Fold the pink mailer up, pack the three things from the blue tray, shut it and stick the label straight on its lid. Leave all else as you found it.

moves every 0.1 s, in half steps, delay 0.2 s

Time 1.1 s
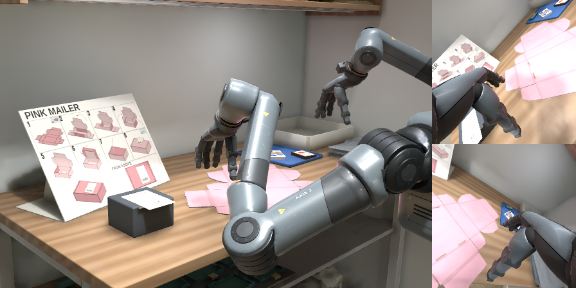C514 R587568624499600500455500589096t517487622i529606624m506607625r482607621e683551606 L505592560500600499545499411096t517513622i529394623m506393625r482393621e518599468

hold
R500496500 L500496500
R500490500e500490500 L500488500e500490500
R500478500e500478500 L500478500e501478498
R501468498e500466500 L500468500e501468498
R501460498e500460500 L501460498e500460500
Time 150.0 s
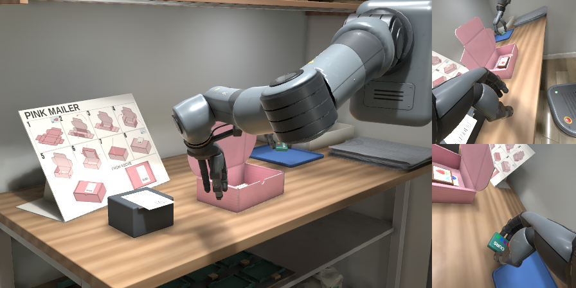C514 R556600664499600500400499496035t517519624i526571625m506571624r485570621e656507655 L503597536518598498492500400032t517477624i526429625m506429625r485429621e531532436

R503488392497464501500
R490490396497464501500
R470490400498466499500
R452492404498466499500
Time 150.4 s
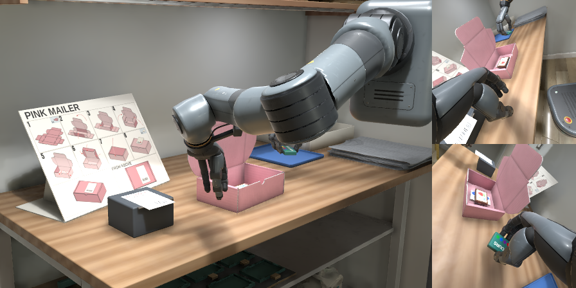C514 R556598644498600500404499473035t517519624i526571625m506571624r485570621e656504655 L503597536518598498492500400032t517477624i526429625m506429625r485429621e531532436

R442494410498468499500
R435494416500468500500
R429496419500470500500
R424498424500472500500
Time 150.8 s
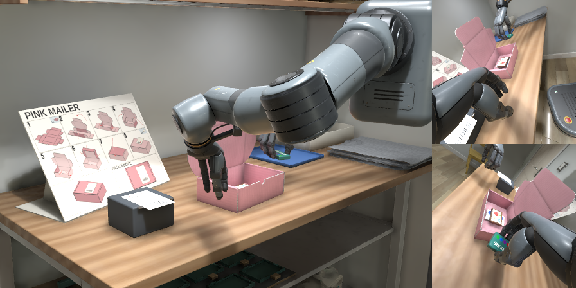C514 R543597622500600500415499448035t517519624i526571625m506571624r485570621e648523658 L503597536518598498492500400032t517477624i526429625m506429625r485429621e531532436

R420502428500474500500
R423502432500476500500
R437502443500480500500
R455500460500486500500
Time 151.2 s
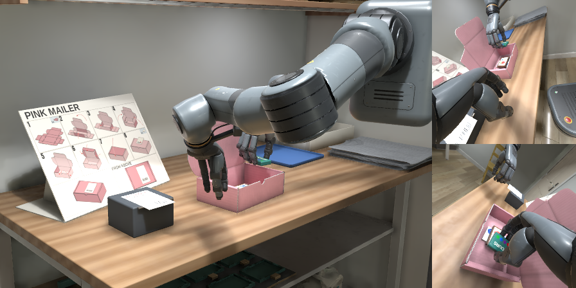C514 R528597608501600500425500434035t517519624i526571625m506571624r485570621e628540657 L503597536518598498492500400032t517477624i526429625m506429625r485429621e531532436

R475500478499492502500t501513497r500499500
R489500490499496502500
hold
hold
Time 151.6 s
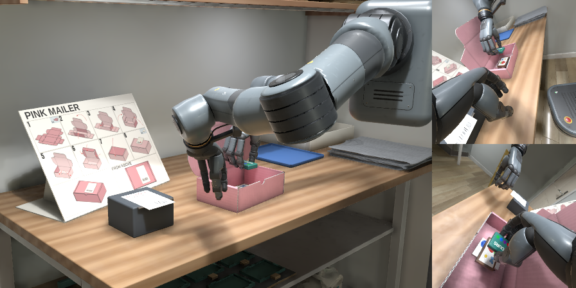C514 R521597602500600500431500428035t517519623i526571625m506571625r485570621e619543655 L503597536518598498492500400032t517477624i526429625m506429625r485429621e531532436

hold
hold
R500522500
R501548498
R503558499
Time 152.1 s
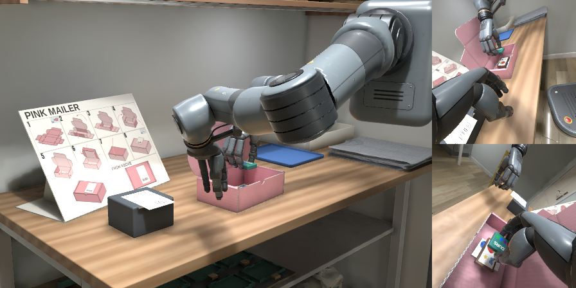C514 R521598602500600500431500428035t517519623i526571625m506571625r485570621e619544655 L503597536518598498492500400032t517477624i526429625m506429625r485429621e531532436

R501554498
R500542500
R501530498
R502518501
